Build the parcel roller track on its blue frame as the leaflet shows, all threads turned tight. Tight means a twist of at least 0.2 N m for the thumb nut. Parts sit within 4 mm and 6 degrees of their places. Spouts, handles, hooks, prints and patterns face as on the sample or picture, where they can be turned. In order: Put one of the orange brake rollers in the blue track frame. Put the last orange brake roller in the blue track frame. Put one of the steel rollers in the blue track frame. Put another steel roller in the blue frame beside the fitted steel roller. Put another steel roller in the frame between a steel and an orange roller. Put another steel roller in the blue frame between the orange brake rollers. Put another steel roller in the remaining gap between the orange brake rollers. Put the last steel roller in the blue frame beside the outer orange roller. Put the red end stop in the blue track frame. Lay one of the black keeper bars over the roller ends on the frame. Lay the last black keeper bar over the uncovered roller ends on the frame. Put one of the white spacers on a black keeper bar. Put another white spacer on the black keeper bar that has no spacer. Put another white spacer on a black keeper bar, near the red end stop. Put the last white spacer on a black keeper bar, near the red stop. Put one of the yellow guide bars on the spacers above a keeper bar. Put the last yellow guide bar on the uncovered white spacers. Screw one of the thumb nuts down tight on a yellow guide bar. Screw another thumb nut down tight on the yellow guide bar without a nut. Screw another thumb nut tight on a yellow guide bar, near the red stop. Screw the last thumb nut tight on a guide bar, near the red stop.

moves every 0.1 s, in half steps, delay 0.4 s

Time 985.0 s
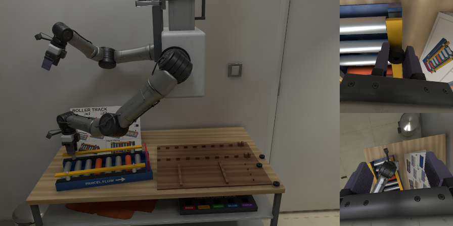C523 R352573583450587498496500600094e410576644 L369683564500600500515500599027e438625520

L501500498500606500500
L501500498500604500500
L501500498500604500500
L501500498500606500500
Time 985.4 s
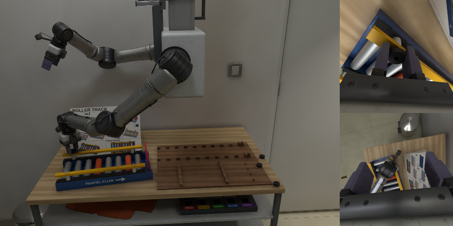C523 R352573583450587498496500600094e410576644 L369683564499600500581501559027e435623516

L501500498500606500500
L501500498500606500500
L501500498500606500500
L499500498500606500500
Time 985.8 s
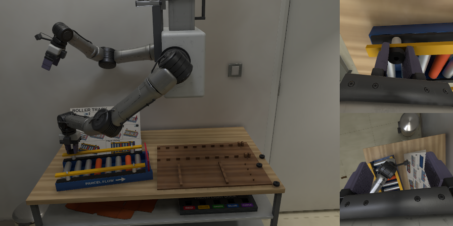C523 R352573583450587498496500600094e410576644 L370683564500600500599501484027e432620514

L499500498500606500500
L499500498498606501500
L499500498498604501500
L499500498500598500510
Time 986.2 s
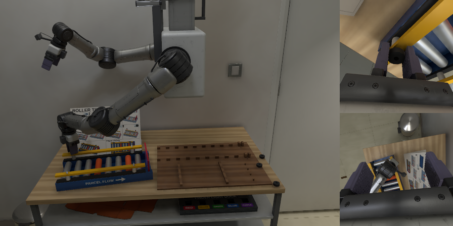C523 R352573583450587498496500600094e410576644 L370683564500600501558501418027e430617512

L499500498500562500500
L500500500500522500500
hold
hold
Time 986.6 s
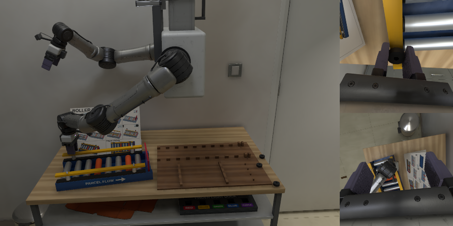C523 R352573583450587498496500600094e410576644 L370683564500600500483500401027e428615511

L500500500
L500500500500492500500
L500500500500456500500e501498502
L500500500498418501500
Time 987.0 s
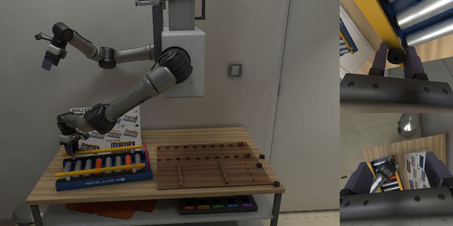C523 R352573583450587498496500600094e410576644 L370683564501600500456500410036e427614511

L500500500498398501500
L501502502500394500500
L500500500500394500500
L500500500500396500500
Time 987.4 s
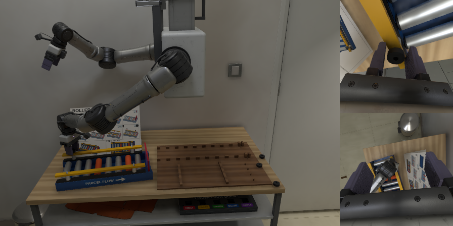C523 R352573583450587498496500600094e410576644 L370683564501600500469501405037e428614511

L500500500500394500500
L500500500500394500500
L500500500500394500500
L500500500500396500500
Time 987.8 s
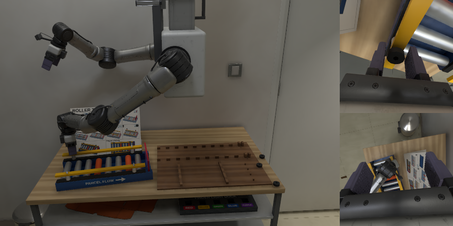C523 R352573583450587498496500600094e410576644 L370683564500600500545500411037e429616512

L500500500500396500500
L501500502500394500500e509510508
L501500502500394500500
L500500500500394500500
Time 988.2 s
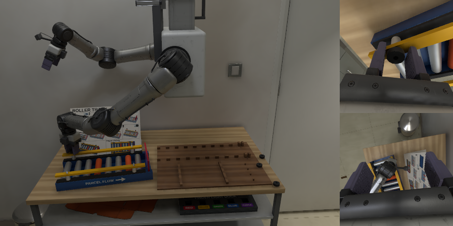C523 R352573583450587498496500600094e410576644 L370683564500600501595500469037e432619513

L500500500500394500500
L500500500500394500500
L500500500500396500500
L500500500500396500500
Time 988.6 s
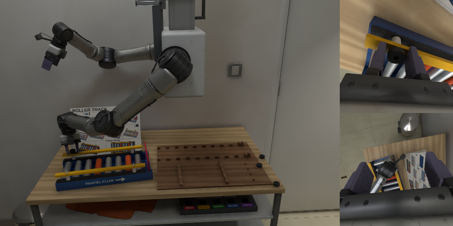C523 R352573583450587498496500600094e410576644 L370683564500600501589500546037e434622515

L500500500499394498500
L500500500500394500500
L500500500500396500500e508508514
L500500500500396500500
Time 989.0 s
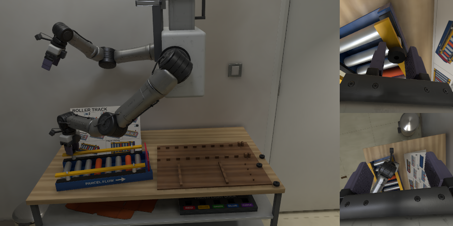C523 R352573583450587498496500600094e410576644 L370683564499600500530500595037e437625519

L498500501500394500500
L500500500500394500500
L502500501500394500500
L502500499498396501500
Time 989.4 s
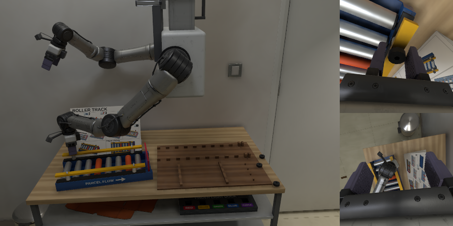C523 R352573583450587498496500600094e410576644 L370683564500600500453500588037e440627522

L500500500500396500500
L500500500500394500486e508502519
L500500500500394500500
L500500500500402500500
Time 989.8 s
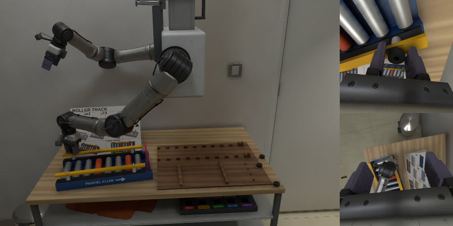C523 R352573583450587498496500600094e410576644 L370683564500600500404500529037e442628527

L501500502500440500500
L498500501500478500500
hold
hold
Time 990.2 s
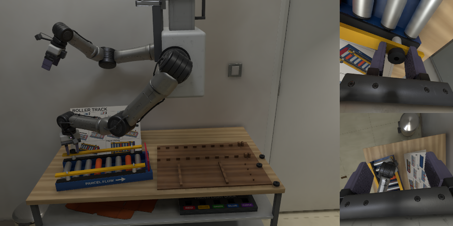C523 R352573583450587498496500600094e410576644 L370683563500600500412500452031e445629532

hold
hold
L498500501500546500500
L498500501500590500500
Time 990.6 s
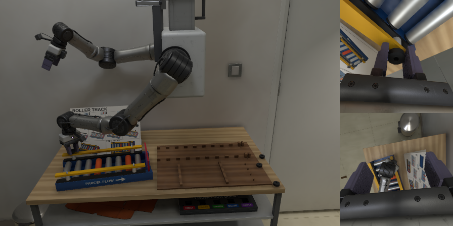C523 R352573583450587498496500600094e410576644 L370683564500600500429500430028e445628534

L498500501500606500500
L501500502500606500500e488498472
L501500502500606500500
L501500502500606500500
L501500502500606500500
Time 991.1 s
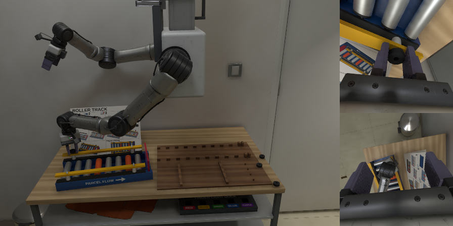C523 R352573583450587498496500600094e410576644 L370683563500600500406500465028e445628532

L502500501500606500500
L502500501500604500500
L502500501500604500500
L502500501500606500500
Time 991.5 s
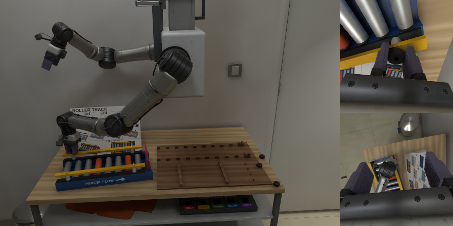C523 R352573583450587498496500600094e410576644 L369683564500600500409500542028e442628527

L504500501500606500500e486490475
L504500499500606500500
L504500499500606500500
L500500500500606500500
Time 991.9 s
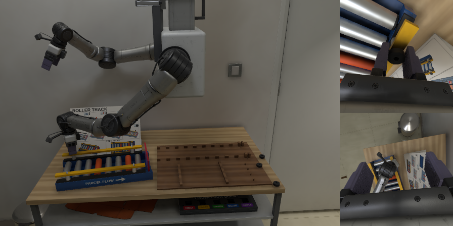C523 R352573583450587498496500600094e410576644 L369683564499600500466500594028e440626523

L500500500500604500500
L502500499500604500500
L502500499500606500500
L502500499500606500500
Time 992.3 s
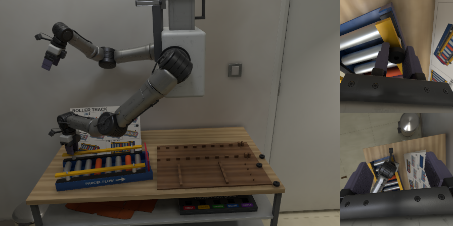C523 R352573583450587498496500600094e410576644 L370683564499600500544500590027e437624518

L502500499500606500500
L502500499500606500500
L502500499500606500500
L502500499500606500500
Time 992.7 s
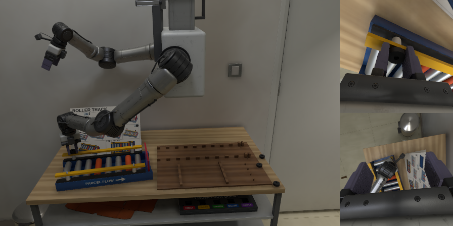C523 R352573583450587498496500600094e410576644 L370683564500600501595500533027e434622515

L502500499500606500500
L502500499500606500500
L502500499500604500500
L502502499500604500500
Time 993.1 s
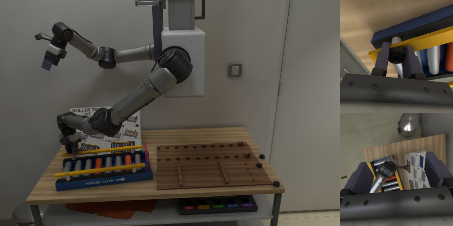C523 R352573583450587498496500600094e410576644 L370683564500600501590500456027e432619513

L502502499500606500500e487484491
L502502499500606500500
L502502499500598500510
L502502499500562500500
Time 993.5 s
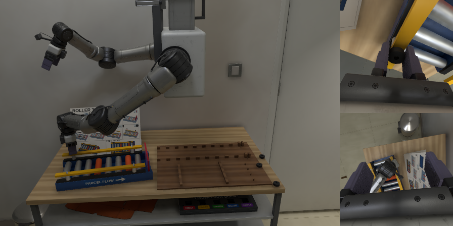C523 R352573583450587498496500600094e410576644 L370683564501600500532500405027e430616512

hold
hold
L498498499501492502500
L498498501501456502500
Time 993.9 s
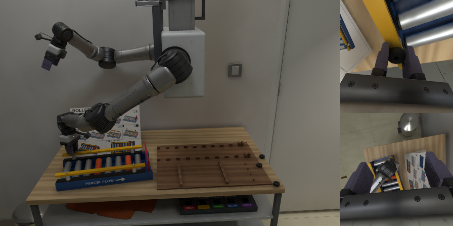C523 R352573583450587498496500600094e410576644 L370683564501600500460500408028e427613511

L500500500500416500500
L501500502500398500500
L500500500500394500500
L500500500500396500500
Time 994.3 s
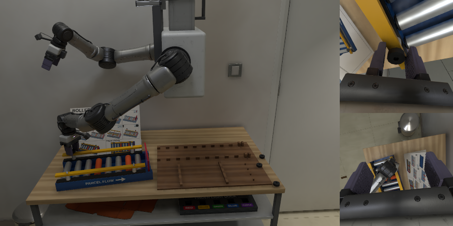C523 R352573583450587498496500600094e410576644 L370683564500600500462500407037e427613511

L500500500500396500500
L501500502500394500500
L500500500500394500500e508508506
L500500500500394500500
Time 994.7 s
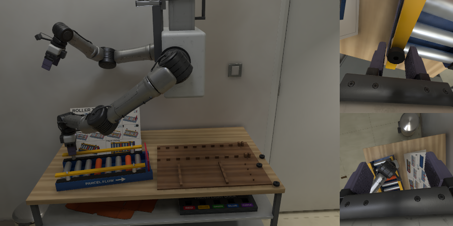C523 R352573583450587498496500600094e410576644 L370683564500600500526500404037e429616511

L500500500500394500500
L500500500500394500500
L500500500500394500500
L500500500500394500500
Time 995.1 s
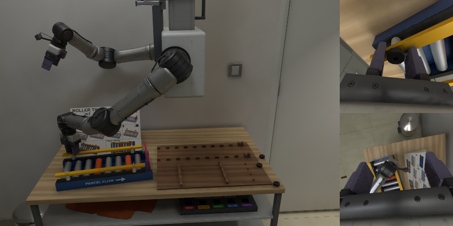C523 R352573583450587498496500600094e410576644 L370683564500600501591500459037e431619513

L500500500500396500500
L500500500500396500500
L500500500500394500500
L501500502500394500500e508508512
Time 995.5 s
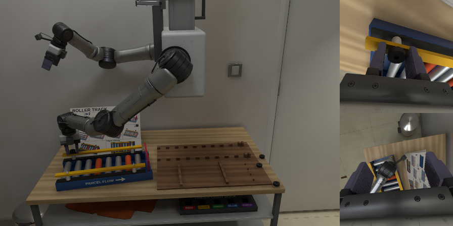C523 R352573583450587498496500600094e410576644 L370683564499600500593500537037e434621515

L500500500500396500500
L499500498500396500500
L502500499500394500500
L501500502500394500500
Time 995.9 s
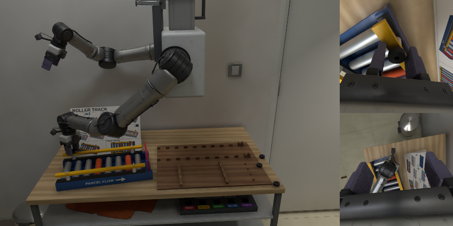C523 R352573583450587498496500600094e410576644 L370683564499600500539500592037e437624518

L500502500500394500500
L500500500500396500500
L500500500500394500500
L500500500500396500500
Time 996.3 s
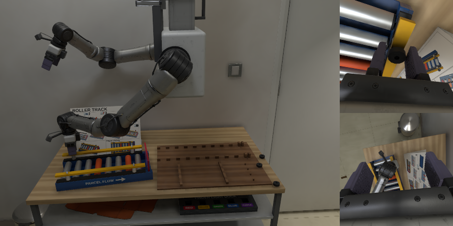C523 R352573583450587498496500600094e410576644 L370683564500600500462500592037e439626521

L500500500500394500500e509504516
L500500500500394500500
L500500500500396500486
L501500502500396500500
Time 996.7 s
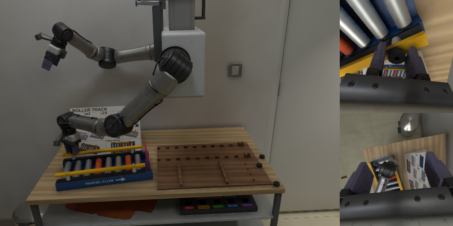C523 R352573583450587498496500600094e410576644 L370683564500600500408500538037e442628526

L500500500498402501500
L500500500500438500500
L500500500500478500500
L500500500
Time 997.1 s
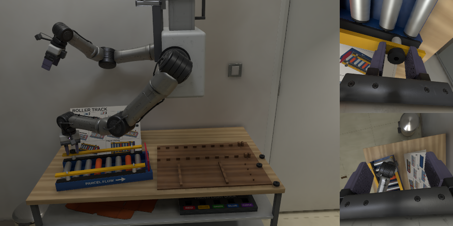C523 R352573583450587498496500600094e410576644 L370683564500600500408500461037e444628530

hold
hold
hold
L500500500500546500500
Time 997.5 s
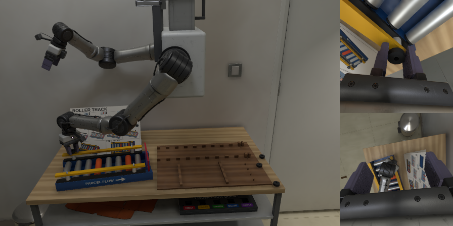C523 R352573583450587498496500600094e410576644 L370683564500600500428500430028e445628534

L500500500500590500500
L500500500500608500500e487498470
L500500500500608500500
L500500500500610500500
L500500500500610500500
L500500500500608500500
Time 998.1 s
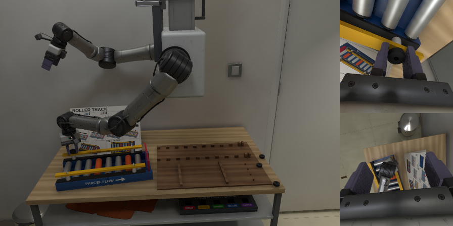C523 R352573583450587498496500600094e410576644 L370683564500600500406500466028e444628532

L502500499500608500500
L502500499500610500500
L502500499500610500500
L502500499500608500500e486490475
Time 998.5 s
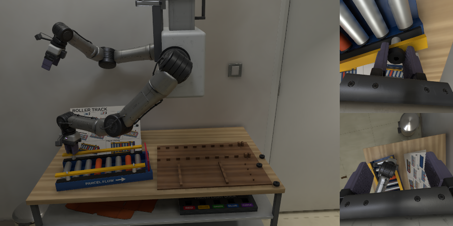C523 R352573583450587498496500600094e410576644 L369683564500600500411500546028e442627526

L502500499500608500500
L502500499500610500500
L502500499500610500500
L504500499500610500500
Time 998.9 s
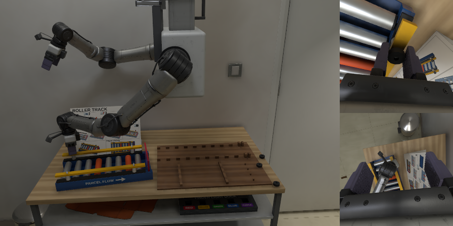C523 R352573583450587498496500600094e410576644 L369683564500600500473500596028e439626522

L504500499500608500500
L501500498500610500500
L498500501500610500500
L499500502500610500500
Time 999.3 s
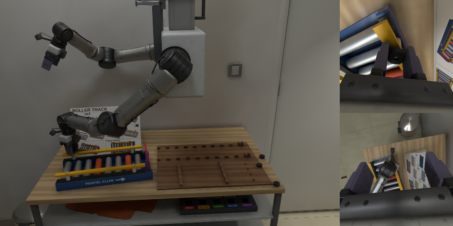C523 R352573583450587498496500600094e410576644 L369683564499600500552500586028e436624518

L501500502500612500500
L502500499500612500500
L502500499500612500500
L502500501500612500500e484482490
